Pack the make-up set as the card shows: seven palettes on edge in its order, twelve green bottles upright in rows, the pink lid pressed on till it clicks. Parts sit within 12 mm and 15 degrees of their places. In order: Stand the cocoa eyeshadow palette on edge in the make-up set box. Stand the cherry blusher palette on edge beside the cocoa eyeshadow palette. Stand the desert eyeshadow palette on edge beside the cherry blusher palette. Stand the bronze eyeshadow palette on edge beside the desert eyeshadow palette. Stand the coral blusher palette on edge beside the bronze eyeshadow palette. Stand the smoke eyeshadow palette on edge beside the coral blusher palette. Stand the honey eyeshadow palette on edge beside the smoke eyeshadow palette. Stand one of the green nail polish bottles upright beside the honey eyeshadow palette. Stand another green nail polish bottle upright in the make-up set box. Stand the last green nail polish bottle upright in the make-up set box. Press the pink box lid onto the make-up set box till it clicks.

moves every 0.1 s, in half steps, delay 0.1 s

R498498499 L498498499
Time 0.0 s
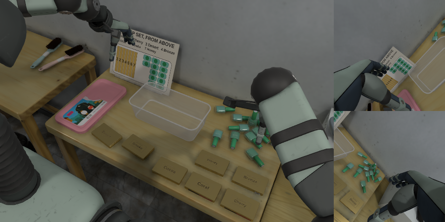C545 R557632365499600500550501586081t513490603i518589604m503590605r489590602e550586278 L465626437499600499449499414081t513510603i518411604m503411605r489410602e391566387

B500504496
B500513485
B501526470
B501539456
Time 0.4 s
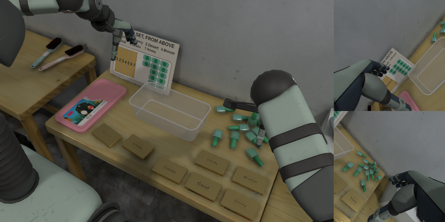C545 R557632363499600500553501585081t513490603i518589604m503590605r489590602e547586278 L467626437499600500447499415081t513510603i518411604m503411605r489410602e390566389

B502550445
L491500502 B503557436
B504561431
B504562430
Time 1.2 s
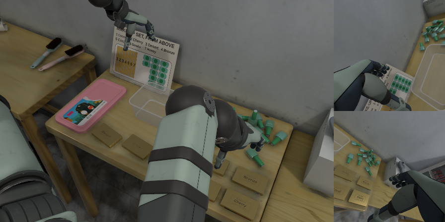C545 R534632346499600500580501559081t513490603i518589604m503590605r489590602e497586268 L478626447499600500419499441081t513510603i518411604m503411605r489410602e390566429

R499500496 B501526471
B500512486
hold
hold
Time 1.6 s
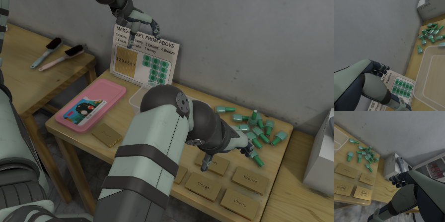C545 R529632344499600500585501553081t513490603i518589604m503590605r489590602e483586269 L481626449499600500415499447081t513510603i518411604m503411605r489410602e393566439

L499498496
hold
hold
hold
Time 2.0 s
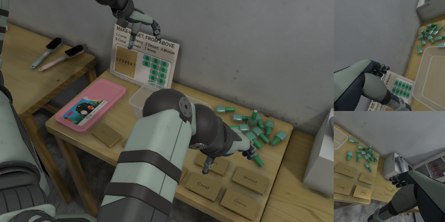C545 R530632342499600500584501554081t513490603i518589604m503590605r489590602e483586269 L481626448499600500415499447081t513510603i518411604m503411605r489410602e393566439

hold
hold
R482528520500492500500t500502501i500498501m500498500r500498500 L495514496500516500500t500498501i500502501m500502500r500503500
R466556544501484498500t500505501i500495501m500495500r500495500 L493530494500530500500t500495501i500506501m500506500r500506500
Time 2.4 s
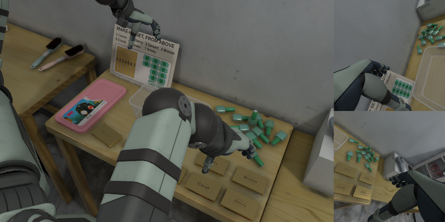C545 R529632343499600500584501554081t513490603i518589604m503590605r489590602e483586269 L481626448499600500414499448081t513510603i518411604m503411605r489410602e392566439

R459568554501482498500t500504501 L493536496501534498500t500491501i500509501m500509500r500509500
R459570554501482498500t500504500i500495500m500495500r500495500 L492536493501536498500t500490500i500510500m500511500r500510500
R460570551501482498500t500505501i500498500m500499500 L492536491500536500500t500489500i500510500m500511500r500511500
R460570551501482498500t500516502i500493502m500496501 L492536491500536500500t500489500i500510500m500511500r500511500
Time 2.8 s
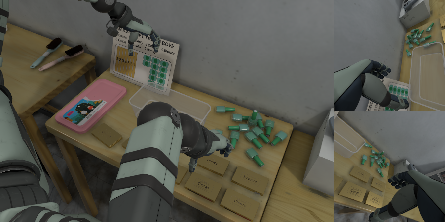C545 R521648354500600500576500565076t513495604i518582605m503584605r490584602e487588272 L480634446499600500404499473066t513500604i518422605m503421605r490421602e389570445

R459570552502482501500t500501500i500499500m500499500r500499500 L492536491500536500500t500489500i500510500m500511500r500511500
R459570552502482501500t500508501i500494501m500497500 L494536492498536499500t500488500i500511500m500511500r500511500
R460570551501482498500t500493499i500504499m500500499e533522552 L494536492498536499500t500489500i500511500m500511500r500511500
R462570551501482498500t500495499i500503499 L492534491501536498500t500490500i500510500m500510500r500510500
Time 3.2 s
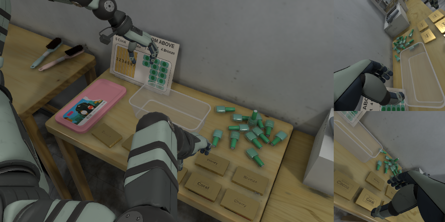C545 R512663366500600501567499575064t513503606i518578606m503582605r490583602e493590281 L479642445499600500400499500039t513487604i518435605m503435605r490435602e387576451

R462570549502480499500 L492534491501536498500t500497500i500505500m500505500r500505500
R466570542502482499500 L494534492500536500500t500497500i500504500m500504500r500503500
R475566528501482498500 L495536490500536500500m500501500
R488558513501482498500 L495536490500536500500t501488497i500508498m500504499
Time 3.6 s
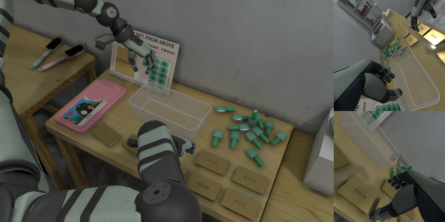C545 R505679376501600501556498583072t513497605i518582605m503582605r490582602e499595293 L478650443500600500404500527025t513481605i518443606m503442605r490442602e387581455

R495534503 L493536489500534500500t500498500i500501500m500501500r500501500
L493532489500532500500i500499500
L495518494500520500500i500496501
R498498499
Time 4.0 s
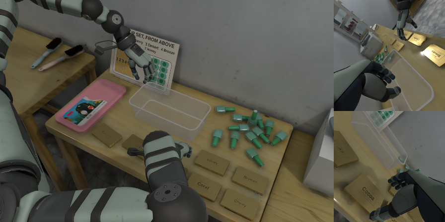C545 R504685377501600502550498586072t513497605i518582605m503582605r490582602e502600295 L477658441500600500413500550020t513477604i518445605m503444605r490443602e389585457

hold
L499498498500500500500
hold
L498500499
hold
R497498497
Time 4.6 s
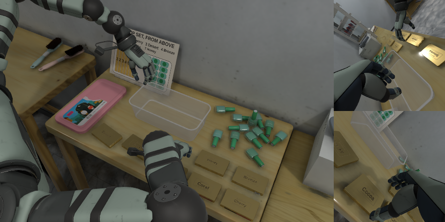C545 R504685377501600502550498586072t513497605i518582605m503582605r490582602e502600295 L477658441500600500414500551022t513478605i518443605m503444605r490443602e390585457

hold
hold
hold
R499520502
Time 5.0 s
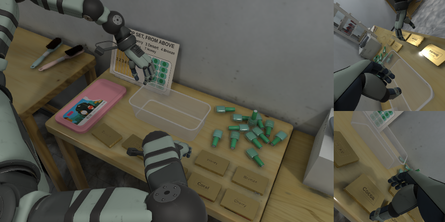C545 R503685377501600502550498586072t513497605i518582605m503582605r490582602e502600295 L477658441500600500414500551022t513478605i518443605m503444605r490443602e390585457

R499540504500498500500
R498544501
R498538499
R498532499
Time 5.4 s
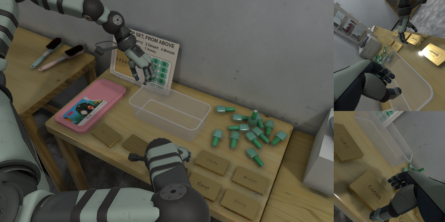C545 R503693377501600502550498587072t513497604i518582605m503582605r490582602e503604297 L477658441500600500414500551022t513478605i518443605m503444605r490443602e390585457

R498528499
R499516498e504518499
hold
R499502498
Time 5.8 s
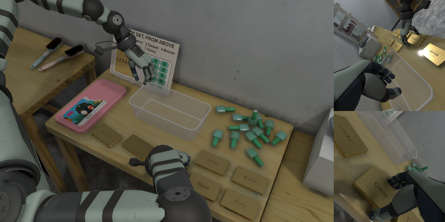C545 R503697377501600502550498587073t513497604i518582605m503582605r490582602e504608298 L477658441500600500414500551022t513478605i518443605m503444605r490443602e390585457

hold
Rt500502500i500498500m500498500r500498500
Rt500506500i500494500m500494500r500495500
R499502498500500500500t500509500i500491500m500491500r500492500
Rt500506500i500494500m500494500r500495500
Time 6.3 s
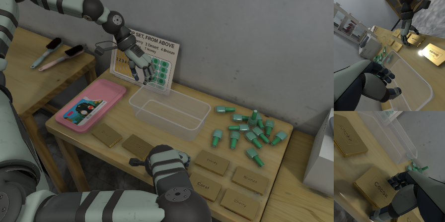C545 R503697377501600502550498587068t513497604i518578605m503578605r490579602e504609298 L477658441500600500414500551022t513478605i518443605m503444605r490443602e390585457

Rt500507500i500494500m500495500r500495500
Rt500507500i500497500m500496500r500495500
Rt500507500r500496500
Rt500504500
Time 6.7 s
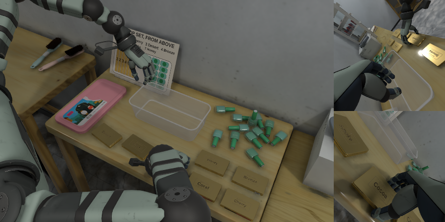C545 R503697377501600501550499587059t513501604i518572605m503572605r490572602e504608298 L477658441500600500414500551022t513478605i518443605m503444605r490443602e390585457

Rt500511501i500495500r500496500
Rt501520500i500490500m500496500r500495500
Rt501528498i500486499m500494499
Ri500488499
Rt501528497i500488498m500495499
hold
Rt501527498
R500500500t501525498i499489499 L499498498501502498500
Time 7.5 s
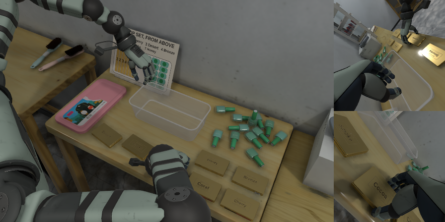C545 R503697377501600501550499587055t513502604i518569605m503570605r490570602e504608298 L477658441500600500414500551022t513478605i518443605m503444605r490443602e390585457

R500492500t501524498 L494496486506514500500
R498482499m500496500 L490492472514526502500e512486489
R498474499t500523498 L488490463518530501500
R498472499t500522498 L486490462518532501500
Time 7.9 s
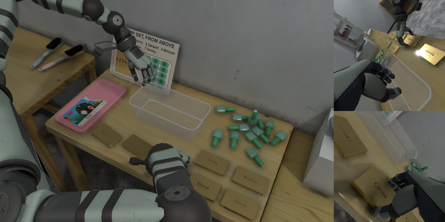C545 R503696377501600501550498587055t513503604i517570605m503570605r489570602e504607298 L476657439500600505419497559022t513478605i518443605m503444605r490443602e391584456

R498466499 L486490464518532501500
R498458499t500521498i500489499 L488490465518532501500
R498452499t500520499 L488492465518532501500
R498450499498502501500 L486492464516532501500
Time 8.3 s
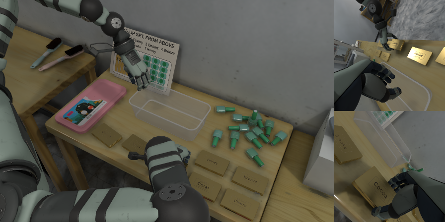C545 R503689377501600502550498587055t513503604i517570605m503570605r489570602e503603297 L474655431502598519436487576022t513478605i518443605m503444605r490443602e393578451

R495454503494506507500i500490499r500497500 L485492466516530501500
R491460508488508511500 L485492466518530501500
R493468510486508512500 L487492467518532501500
R493476510486508512500e494480534 L487492467516532501500
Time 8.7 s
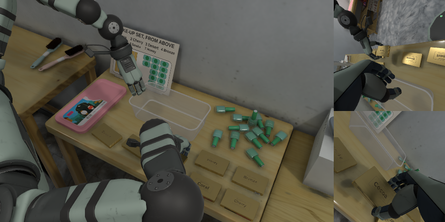C545 R503679378497600497553504585055t513503604i517570605m503570605r489570602e500595298 L471654424507595531455475586022t513478605i518443605m503444605r490443602e396572445

R491480510486508512500 L485492466516532501500
R491482510486508512500 L485492466518532501500
R493484508486510512500 L485492466518530501500
R493486508486510512500 L488492465516530501500
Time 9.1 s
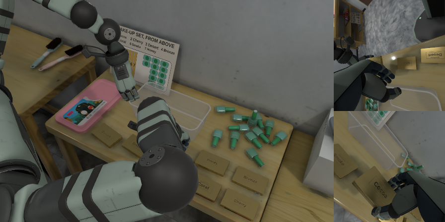C545 R501675380487598487556519580055t513503604i517570605m503571605r489570602e498590305 L469652418515590540477463590022t513478605i518443605m503444605r490443602e397567438

R491486510486508512500 L490494466516532501500
R491488510486508512500t499520499i500489499 L490496466518532501500e512488466
R491488508486508512500 L491496466518532501500e515488465
R491488508486508512500 L496496465518532501500
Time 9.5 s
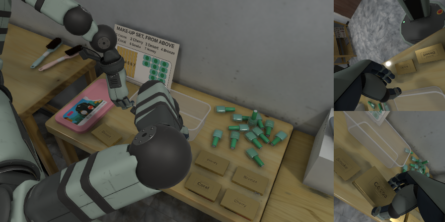C545 R499672381476594477559533574055t513503604i517570605m503571605r489570602e496587313 L467651410525585547499452588022t513478605i518443605m503444605r490443602e399563430

R493488508486508512500 L501498463516530501500
R491490508486508512500 L503502463516530501500
R491490510486510512500 L507504462518532501500
R491490508486510512500 L512504462518532501500
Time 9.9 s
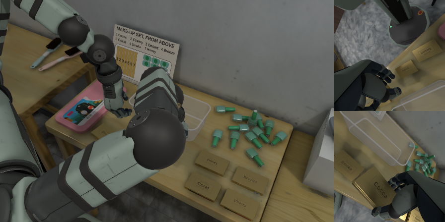C545 R498670383466589469560546566055t513503604i517570605m503571605r489570603e494586320 L467650403536578551519441578022t513478605i518443605m503444605r490443602e403560420

R493490508486508512500 L518508460516532501500
R493490508486508512500 L523510459516532501500
R491490508486508512500 L525512459518532501500
R491490508486508512500 L527510460518530501500
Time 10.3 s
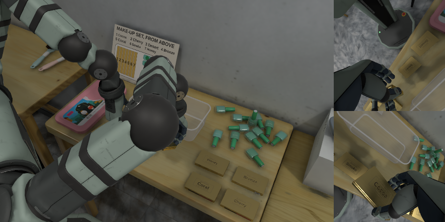C545 R496668385455581462559559556055t513503604i517570605m503571605r489570603e492586328 L472652394547572550538432563022t513478605i518443605m503444605r490443602e409559408

R491490508486508512500 L527510460516530501500e533516453
R491490508486508511500 L524510463515530500500e533520468
R494494505490506505500 L513508477511520499500e522514482
Le509506492
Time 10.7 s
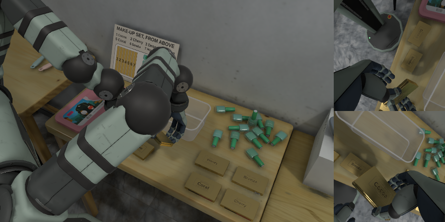C545 R494665386446572457556569545055t513503604i517570605m503571605r489570603e489587336 L479654386558567547551425543022t513478605i518443605m503444605r490443602e415562397

R496498501500500500500
hold
R498498499 L498498499
hold
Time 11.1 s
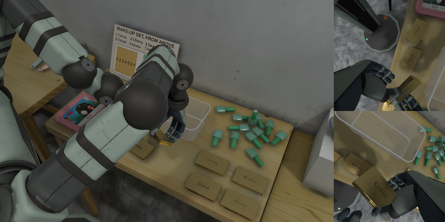C545 R494665387445571456556571544055t513503604i517570605m503571605r489570603e488587337 L479655385560565547552424540022t513478605i518443605m503444605r490443602e416562396

L505504506498500499500
L514514517498504501500
L517518520498506501500
L516520517
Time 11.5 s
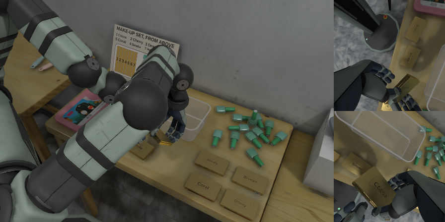C545 R494665387445571456556570544055t513503604i517570605m503571605r489570603e488587337 L481657387560566545553425540022t513478605i518443605m503444605r490443602e417563397

L513518512
L512516510
L508512507
hold
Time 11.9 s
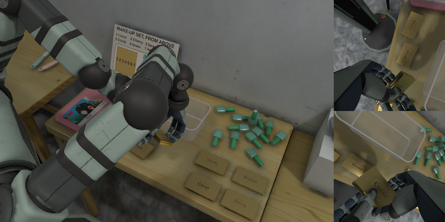C545 R494665387445571456556570544055t513503604i517570605m503571605r489570603e488587337 L485661390560566544553425540022t513478605i518443605m503444605r490443602e421566398

hold
hold
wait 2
L496498499498500499500
hold
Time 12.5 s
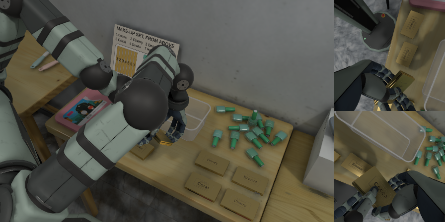C545 R494665387445571456556570544055t513503604i517570605m503571605r489570603e488587337 L485661390560566544553425540022t513478605i518443605m503444605r490443602e422566398

L496498501
hold
hold
L498498499t500498500i500502500m500502500r500502500
Lt500494500i500506500m500505500r500505500
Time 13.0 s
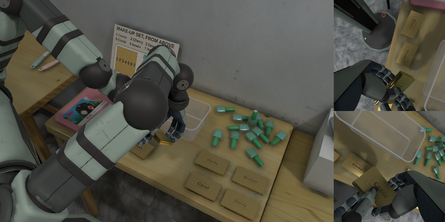C545 R494665387445571456556570544055t513503604i517570605m503571605r489570603e488587337 L485661390561567543553425540022t513478605i518443606m503444605r490443602e421566399

Lm500505500r500505500
Lt500495500i500506500m500505500r500505500
Lt500495500i500506500m500505500r500505500
Lt500495500r500505500
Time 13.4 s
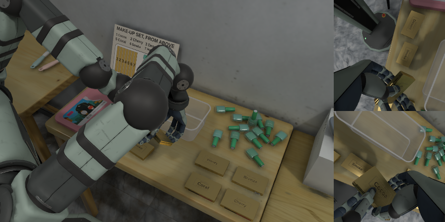C545 R494665387445571456556570544055t513503604i517570605m503571605r489570603e488587337 L485661390561567543553425540011t513473605i518450606m503449606r490449602e421566399

Lt501486495i500508497m500504498r500506500
Rt498520499r501497499 Lt503473487i499514493m500507496r500504498
Lt503472486i499514493r501505498
Lt503477489i499513494m500506497r501505498
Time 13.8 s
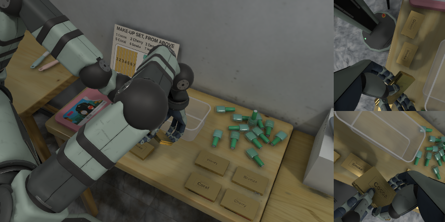C545 R494665387445571456556571544055t512503604i517570605m503571605r490570602e488587337 L485661390561567543553426540007t513470604i518451605m503451605r489451603e421566398

Lt503477489i499514494
Rt500521498i500488499m500494499 Lt503476488i499515493m501507496
hold
Rt500516499i500491499m500496499r500497500 Lt503475488i499515493
Rt500505500i500497500m500499500r500499500 Lt503473487i499516493m500507497r500506498
Rt500499500i500501500m500501500r500501500 Lt503471485i499518492m500508497
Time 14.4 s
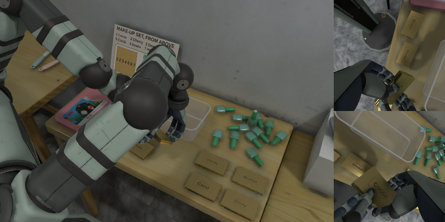C545 R494665387445571456556570544055t512503604i518570605m503571605r490571602e488587337 L485661390561567543553426540006t513470604i517451605m504451605r490451603e421566398

R498498499
Rt499500500i500501500m500501500r500501500 Lm501508496
Rt499500500i500501500m500501500r500501500 Lt503471485i497516492
Rt499497500i500503500m500503500r500503500 Lt502472486i496515493m501506497
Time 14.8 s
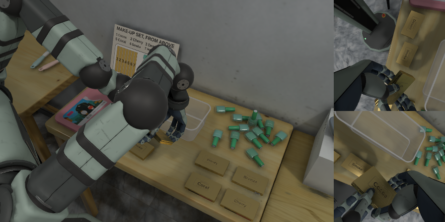C545 R494665387445571456556571544059t512501604i518572605m503572605r490572602e488587338 L485661390561567543553426540006t513471604i521452605m503451605r489452603e421566399

Rt500494500i500509500m500508500r500509500 Lt502473487
Ri500509500m500509500r500509500
Rt501498500 Lt502474488i498515494r501505498
Rt501501500
